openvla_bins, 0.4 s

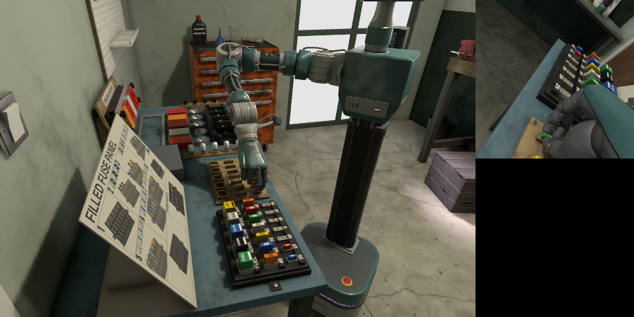R 59 83 888, 2 90 44, 23 42 -88, 1, tips 15 38 124, 24 54 125, 6 54 125, -10 40 64, -22 39 58. Camera 556, 0 -86 -51

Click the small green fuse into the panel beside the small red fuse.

128 115 118 128 128 128 0 128 128 128 128 126 127 128 127 128 128 128 126 128 129 127
